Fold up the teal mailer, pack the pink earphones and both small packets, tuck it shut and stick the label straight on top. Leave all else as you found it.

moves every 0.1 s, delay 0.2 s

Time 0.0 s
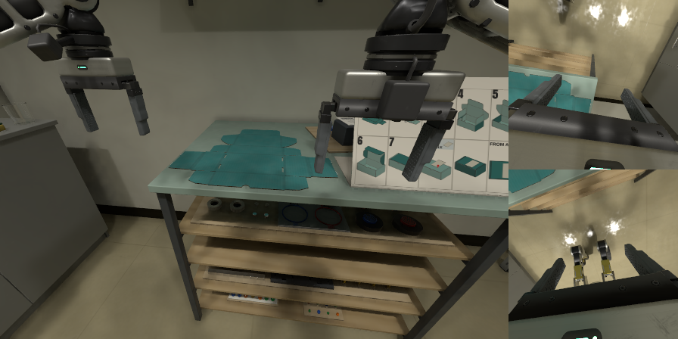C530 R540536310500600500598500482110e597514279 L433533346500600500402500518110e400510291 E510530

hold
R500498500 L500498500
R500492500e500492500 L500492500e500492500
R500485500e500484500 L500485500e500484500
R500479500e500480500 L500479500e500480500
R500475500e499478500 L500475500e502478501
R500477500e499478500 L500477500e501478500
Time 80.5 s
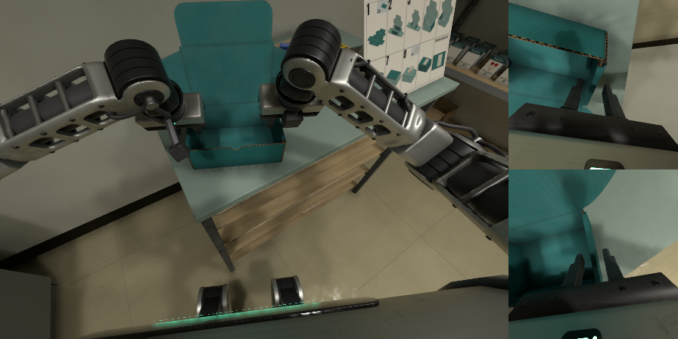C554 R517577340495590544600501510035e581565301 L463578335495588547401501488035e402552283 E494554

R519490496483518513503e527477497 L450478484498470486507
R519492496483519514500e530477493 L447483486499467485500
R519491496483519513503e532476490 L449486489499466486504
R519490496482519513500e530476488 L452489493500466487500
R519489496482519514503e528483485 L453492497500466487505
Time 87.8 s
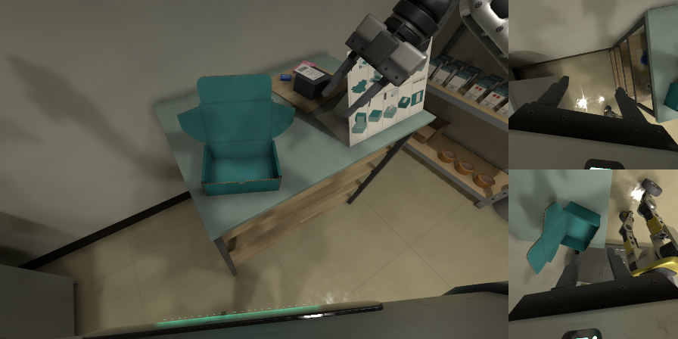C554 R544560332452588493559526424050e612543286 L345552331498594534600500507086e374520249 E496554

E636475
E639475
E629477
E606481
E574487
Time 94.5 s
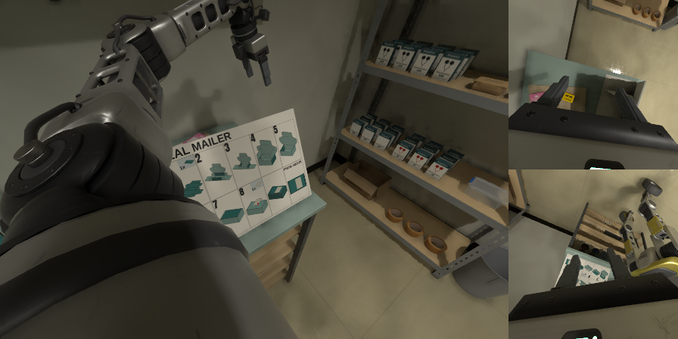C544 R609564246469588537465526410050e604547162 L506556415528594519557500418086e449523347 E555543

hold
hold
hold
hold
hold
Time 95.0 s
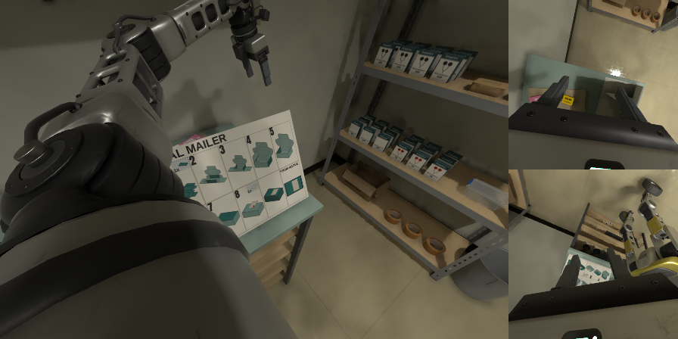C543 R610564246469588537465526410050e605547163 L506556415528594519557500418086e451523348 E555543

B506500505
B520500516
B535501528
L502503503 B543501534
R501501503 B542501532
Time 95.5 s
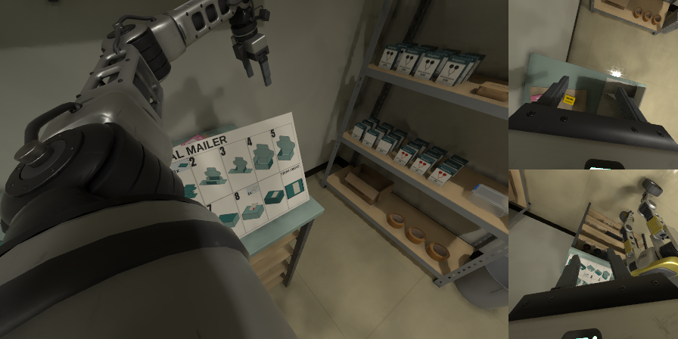C543 R610564246470588538465527410050e603547161 L506555415528594520557500418086e451524348 E555543

B531501524
B514501511
R498499497 L499498498
B498500500
B500500501
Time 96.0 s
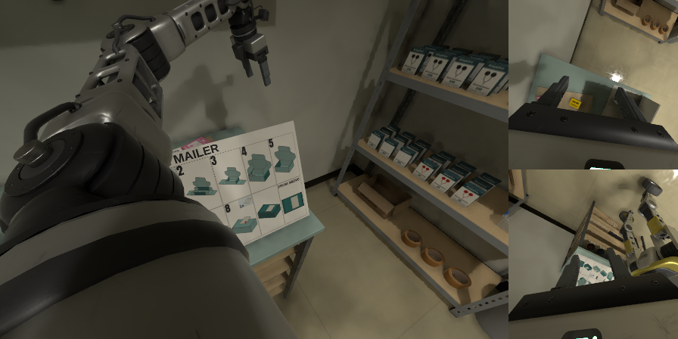C544 R609564246469588537465526410050e605547163 L505556415528594519557500418086e450523347 E555543

B503500502
B505500503
B505500504
B506500505
B507500505
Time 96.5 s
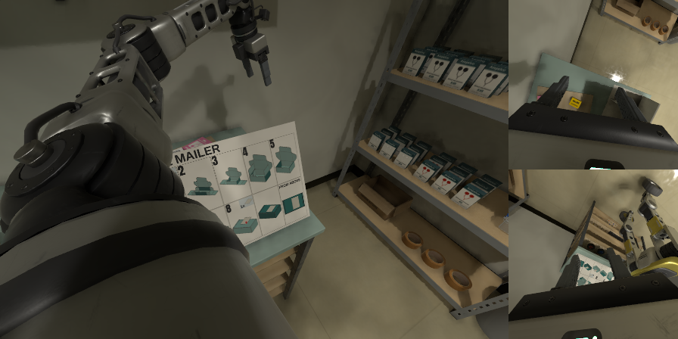C544 R609564245469588537465526410050e605547163 L506556415528594519557500418086e450523347 E555543

B508500506
B508500506
B508500507
B508500507
B509500507
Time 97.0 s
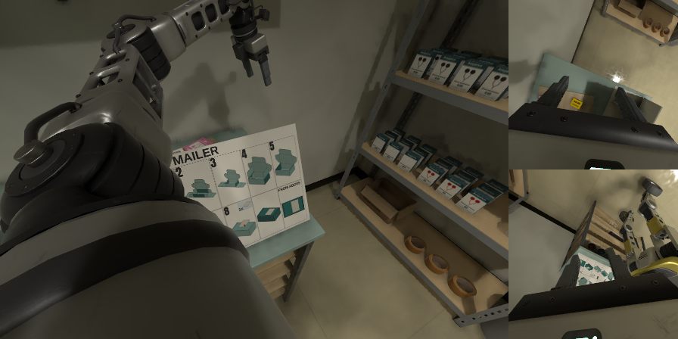C544 R609564246469588537465526410050e605547163 L506556415528594519557500418086e450523347 E555543

B510500507
B510500508
B510500509
B511500509
B511500508
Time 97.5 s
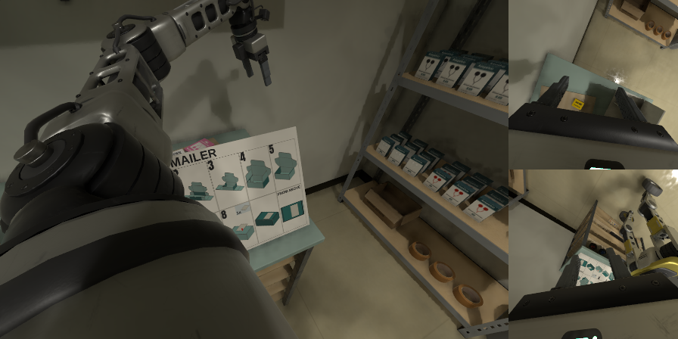C544 R609564246469588537465526410050e604547163 L506556415528594519557500418086e450523347 E555543

B510500508
B510500508
B510500508
B510500508
B510500508
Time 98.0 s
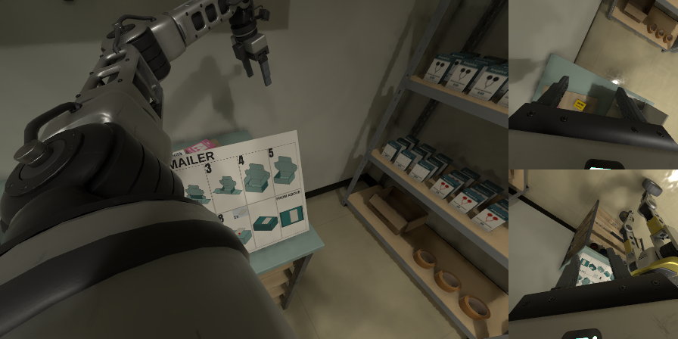C543 R609564246469588537465526410050e605547163 L506556415528594519557500418086e451523347 E555543

B510500507
B509500507
B508500507
B508500506
B507500505
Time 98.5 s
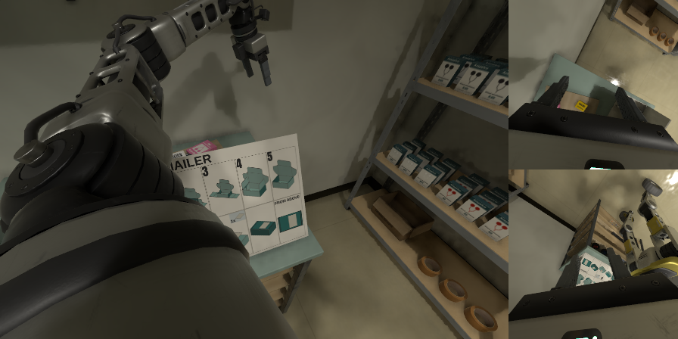C544 R609564246469588537465526410050e605547163 L506556415528594519557500418086e450523347 E555543

B506500505
B505500505
B505500504
B504500503
B503500502
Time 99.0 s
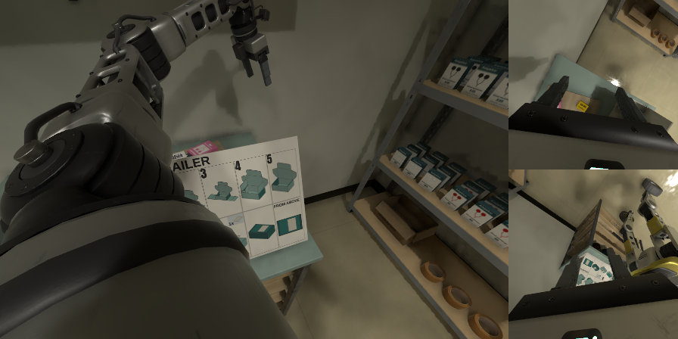C544 R609564246469588537465526410050e605547163 L506556415528594519557500418086e451523347 E555543

B502500502
hold
hold
hold
hold
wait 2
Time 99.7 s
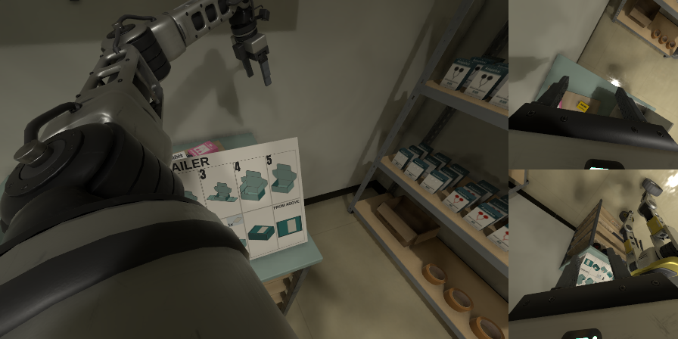C544 R609564246469588537465526410050e605547163 L506556415528594519557500418086e451523347 E555543

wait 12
L492506500
L484513500499499501500
L473521501498499502500
L465528502498498502500
L460532501498498502500
L458534500498498503500
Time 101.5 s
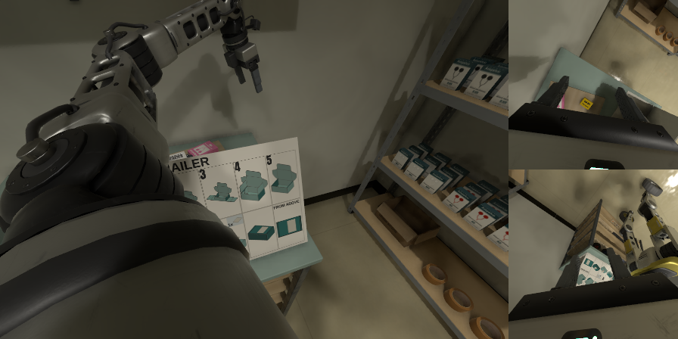C544 R609564246469588537465526410050e605547163 L497563415526595518558500419086e446526346 E555543

L457534500498498503500
L458533501498498503505
L457533501498498503500
L456534501498498503497
L457534501498498502500
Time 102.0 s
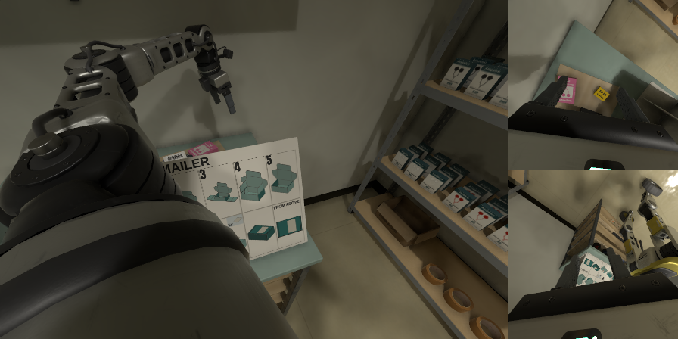C544 R609564246469588537465526410050e605547163 L474581416520597515562500421091e435531341 E555543

L458534500498498502500
L460532499498498503500
L463528499498498503500
L472520499499498502500
L481513500
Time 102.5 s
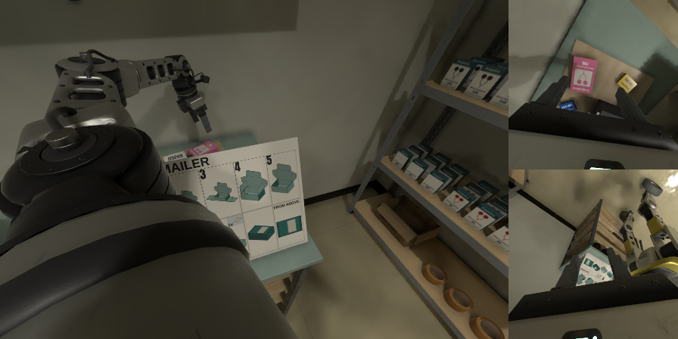C544 R609564246469588537465526410050e605547163 L450600416515598512564499424088e431533339 E555543

L490507500
L497503500499500501500
L499501500
L500500500500500500500
hold
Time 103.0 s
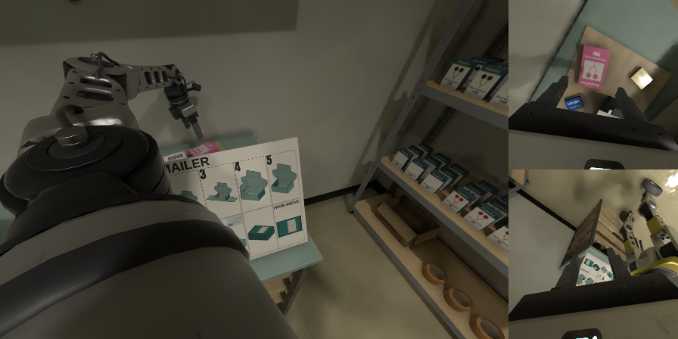C544 R609564245469588537465526410050e605547163 L443605416513599511566500424088e432533339 E555543

hold
L499509500
L499520499499499501500
L498531498499499502500
L498539498499499502500
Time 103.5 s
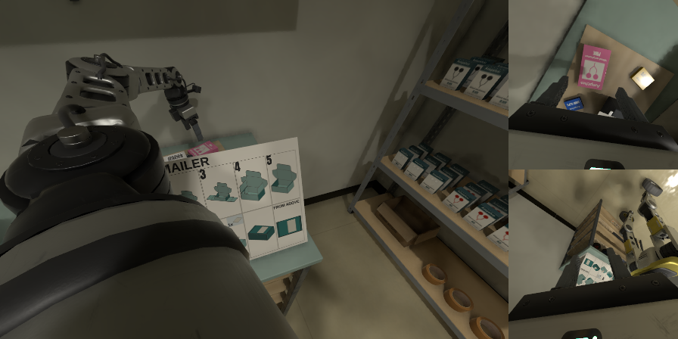C543 R609564246469588537465526410050e605547163 L443608415513599511566500425088e432534340 E555543

L497539499
L498534500500499501500
L499527500
L500521501500500500474
L501512501
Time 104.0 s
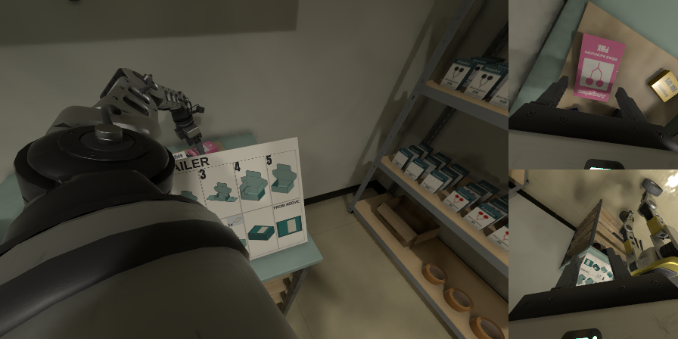C544 R609564246469588537465526410050e605547163 L442627415510599509567500426088e442540344 E555543

L501504500
hold
L500499500
L500489501500500500493
L500476501500500500504
